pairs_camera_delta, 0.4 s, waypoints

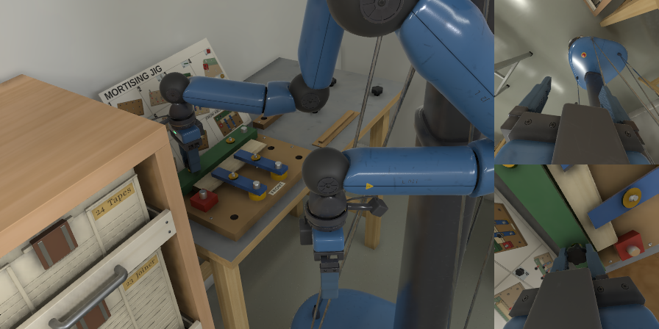R -148 -4 1265, 11 81 58, 51 46 -73, 35. L 146 191 863, 11 81 58, 6 -59 81, 94. Base. Camera 1596, -11 -81 -58

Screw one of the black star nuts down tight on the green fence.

R: position x=+0 y=+0 z=+0 rotation rx=+1.9 ry=+14.2 rz=+10.2 grip=+11 | L: position x=+0 y=+0 z=+0 | base forward=+0 left=+0 turn_left=+0.0
